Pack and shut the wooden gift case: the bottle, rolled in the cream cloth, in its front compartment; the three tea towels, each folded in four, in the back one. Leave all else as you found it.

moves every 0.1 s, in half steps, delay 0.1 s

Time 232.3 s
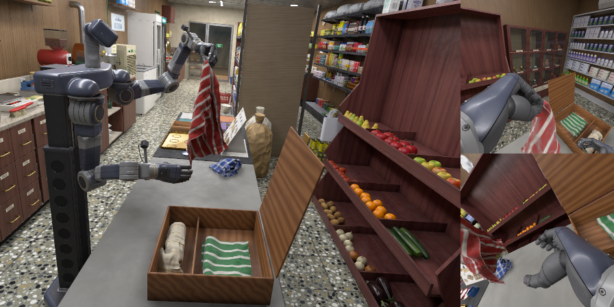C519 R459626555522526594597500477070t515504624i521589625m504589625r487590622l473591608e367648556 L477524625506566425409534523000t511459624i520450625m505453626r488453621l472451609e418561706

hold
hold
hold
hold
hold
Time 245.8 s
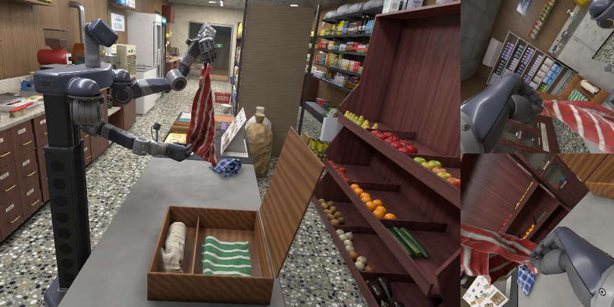C519 R462621608544509590587521456000t516539625i521551626m503548626r487547622l472549610e348606610 L476524631527584453521543588000t512459624i520450626m505452626r488453621l472451609e432555687

hold
hold
hold
hold
hold
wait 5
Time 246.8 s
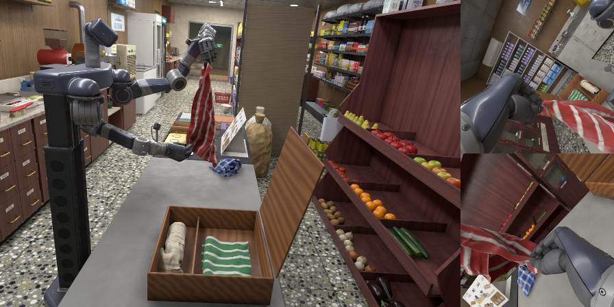C519 R462621608544509590587521455000t516539625i521551626m503548626r487547622l472549610e348606610 L476524631527584453521543588000t512459624i520450626m505452626r488453621l472451609e432555687

hold
hold
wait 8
R502500487499500499500e507518493 L496506496
R507504478497498497500e512538484 L496514496
R510504472496496496500e516554473 L497518497
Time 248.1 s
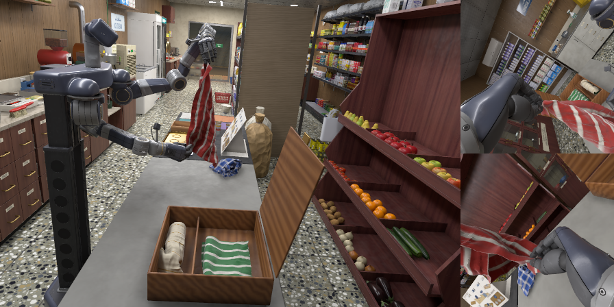C519 R463622607543510590587520456000t516539625i521551626m503548626r487547622l473549610e349610608 L476525631527584453521542588000t512459624i520450626m505452626r488453621l472451609e432557687

R512504471496496496500e516562464 L497522497
R512506465496496496500e518566457 L496524498
R512506462495494494500 L495526497499500499500
R514506461495494494500 L495528497500498497500e496530514
R517508458495494494500 L496530498e495526515
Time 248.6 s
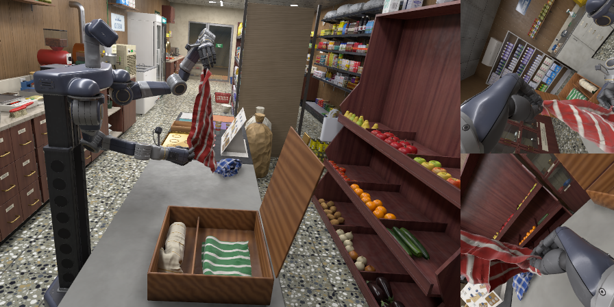C519 R466623599539512591590514459000t516539625i521551626m503548626r487547622l473549610e355625599 L475532631528583453521543588000t512459624i520450626m505452626r488453621l472451609e432564690

R518508457493494493500 L496532498
R518508454492494491500 L496532496499500499500
R518508451492494491500 L496534496
R516506451492492494500 L496534498500500497500
R514504453490492495500e529544431 L494534500
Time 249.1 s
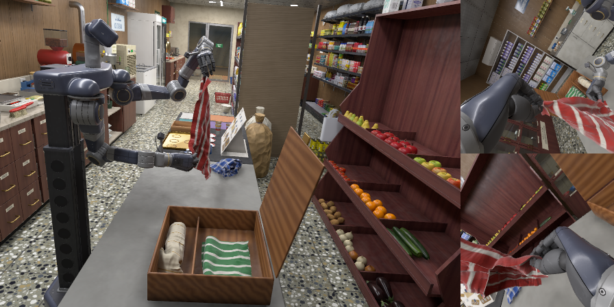C519 R472626587535516592593505464000t515539625i521551626m503548626r487547622l473549610e365637587 L475541631529583453521543588000t512459624i520450626m505452626r488453621l472451609e431573693

R511502455489492494500e519548410 L493534498
R507498459488492495500e512546393 L492530497499500499500
R501498462485492498500e502542373 L492528497500498497500
R496502469486492499500e484530340 L493522498
R494498478492494500500e480512322 L493516498
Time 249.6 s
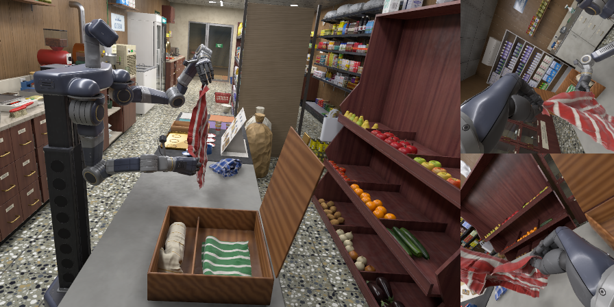C519 R474627576528527592596498472000t515539625i521551626m503548626r487547622l473549610e366648554 L474550631532582453521542588000t512459624i520450626m505452626r488453621l472451609e429582695

R495494483493494498500e493498357 L493512498499500499500
R497492481490494498500e506490401 L494514500
R497492476486492499500 L493518501500500497500
R494492473483490499500 L491524502
R493492468480488499500 L490526501499498499500
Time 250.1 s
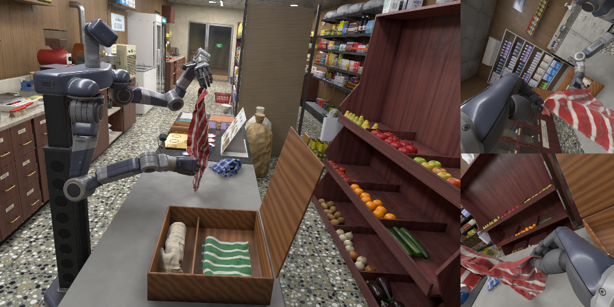C519 R473626570521537591598495479000t515540625i521551626m503548626r487547622l473549610e367645524 L473555631533582453521542588000t512459624i520450626m505452626r488453621l472451609e427587696

R492490467480488499500 L492526500499498499500
R492490467480488499500t502522491 L492526500500500497500
R493490468480488499500 L490526501500500497500e485524508
R495490470480488499500 L491526502
R493488471480488499500 L490526504500498497500
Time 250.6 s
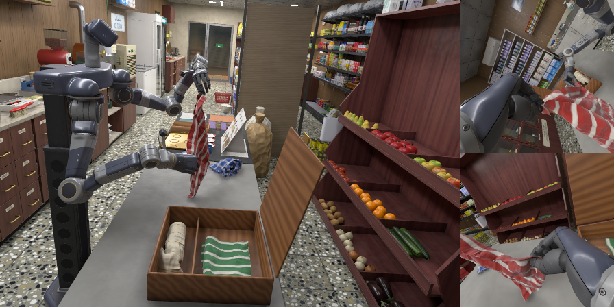C519 R471624561511553584599491492000t515540625i521551626m503548626r487547622l473549610e372638508 L471562631535581453521543588000t512459624i520450626m505452626r488453621l472451609e424594697

R494482476480490499500 L490526504
R494476478480490496500 L491524508500500497500
R492468485480490496500 L491524514
R492462488482492495500e525460453 L491524516499500499500
R493456493482494492500 L490522519
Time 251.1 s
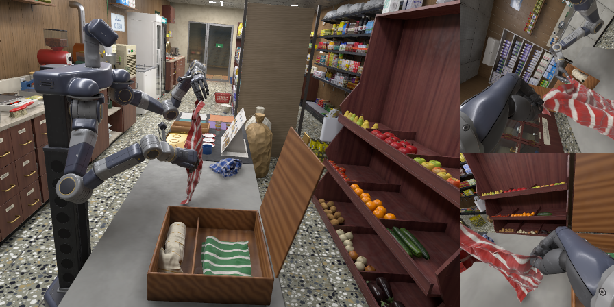C519 R470618555505568573599489503000t515540625i521551626m503548626r487547622l473549610e378628496 L470569634537580453521542588000t512459624i520450626m505452626r488453621l472451609e420602698

R493450495482494492500 L490522519
R493450498482494492500 L492520521501498499500
R493452498484494491500 L492520521
R493452498484494491500 L492520521499500499500
R494452500484494491500 L490520519
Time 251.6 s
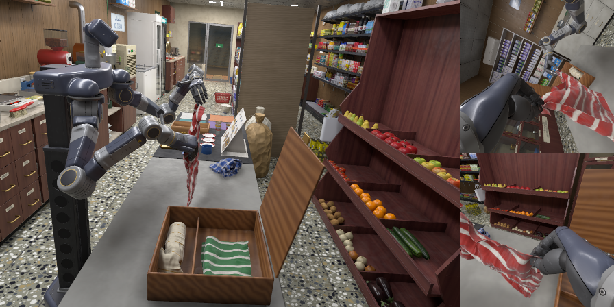C519 R469606553507579561598482511000t515540625i521551626m503548626r487547622l473549610e385617487 L468575639538580453520542588000t512459624i520449626m505452626r488453621l472451609e415607699

R494456500485494492500e524454476 L492518518
R493458498486494494500 L492516518501500499500
R493460498488496492500 L492516518
R494462500488496492500 L493516517
R494464500489496494500 L495514515499498499500e484510506
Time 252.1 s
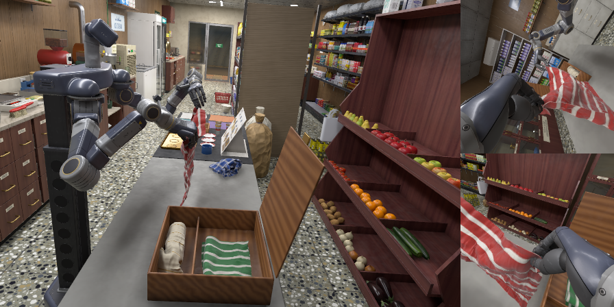C519 R468595553511586550595477519000t515540625i521551626m503548626r487547622l473549610e391606482 L466581644539579453521542588000t512459624i520449626m505452626r488453621l472451609e411611699

R496468498488496495500 L494514514
R496470498489496494500 L492512512
R494472500490496495500 L494510511
R494476500492496497500 L495510510
R496480498495498497500 L495508507
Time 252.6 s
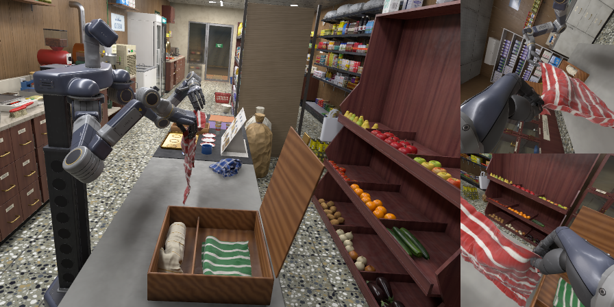C519 R467587552513590541594475525000t515540625i521551626m503548626r487547622l473549610e395598480 L466584647540578452521543588000t512459624i520449626m505452626r488453621l472451609e408614700

R496488498497500497500 L496504504
R497496500499500499500
R497498500
hold
hold
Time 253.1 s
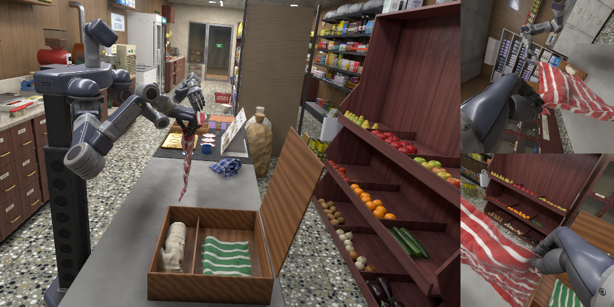C519 R467585552514591539593474526000t515540625i521551626m503548626r487547622l473549610e396596479 L465585648540579452521543588000t512459624i520449626m505452626r488453621l472451609e408614700

hold
hold
hold
hold
hold
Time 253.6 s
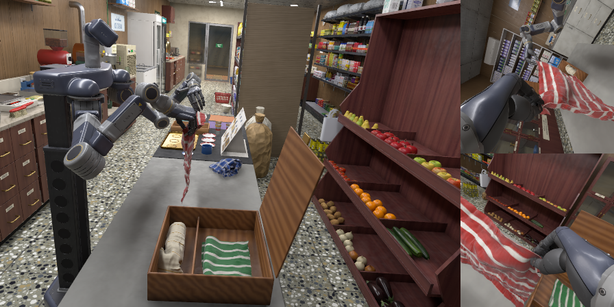C519 R467585552514591539593474526000t515540625i521551626m503548626r487547622l473549610e396596479 L465585648540579453521543588000t512459624i520449626m505452626r488453621l472451609e408614700

hold
hold
hold
hold
hold
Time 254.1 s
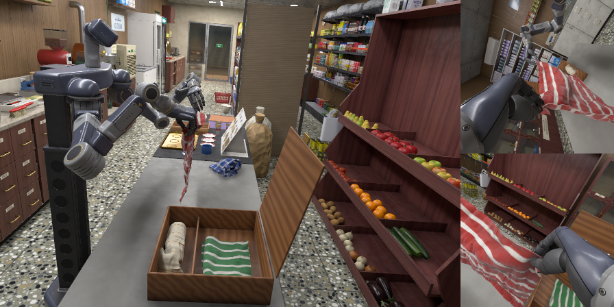C519 R467585552514591539593474526000t515540625i521551626m503548626r487547622l473549610e396596479 L465585648540579453521543588000t512459624i520449626m505452626r488453621l472451609e408614700

hold
hold
hold
hold
hold
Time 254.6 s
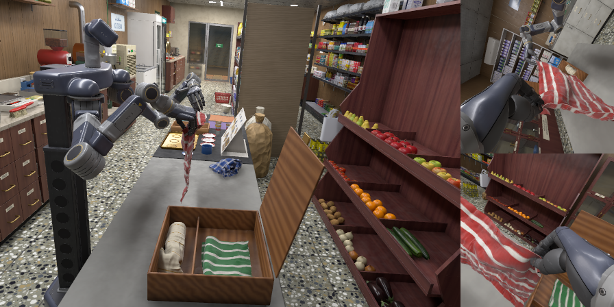C519 R467585552514591539593474526000t515540625i521551626m503548626r487547622l473549610e396596479 L465585648540579453521543588000t512459624i520449626m505452626r488453621l472451609e408614700

hold
hold
R504500502 L503500503503502497500
R508502503499502499500e506492500 L508500503506504495500
R512504505 L514502504507506493500
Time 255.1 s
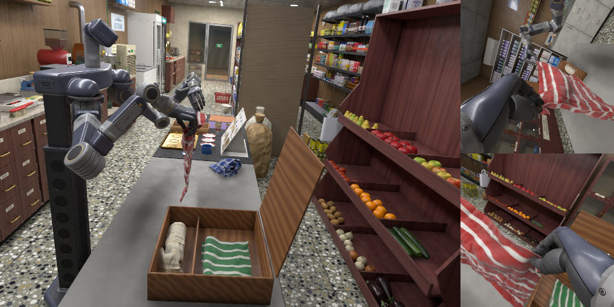C519 R468585552515591539593474526000t515540625i521551626m503548626r487547622l473549610e396596479 L466585649540579454523540589000t512459624i520449626m505452626r488453621l472451609e408613700

R514502504499504499500 L515504505509506492500
R517502504499504499500 L518504505510508491500
R520504504499504499500 L518504505510508491500
R522506507497506497500 L521504505512510489500
R524504508497506497500 L522504507513510488500
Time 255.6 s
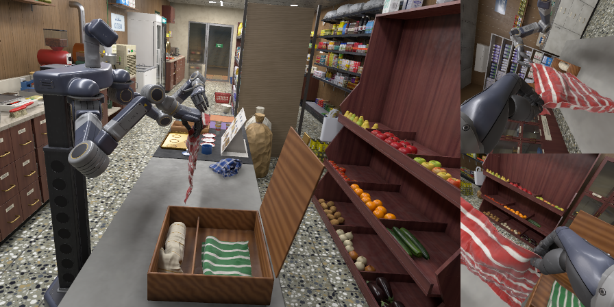C519 R474587553517591537594473522000t515540625i521551626m503548626r487547622l473549610e400595480 L472587650544579458533530590000t512459624i520449626m505452626r488453621l472451609e412609700

R525504507497506497500 L525504507515510490500
R525506507497506497500 L525506507515510490500e512466511
R527506506499506499500 L526506509513512488500e508460517
R528506507499506499500 L528506510515512487500e511464509
R528506507497506497500 L528506507515512487500e517472498
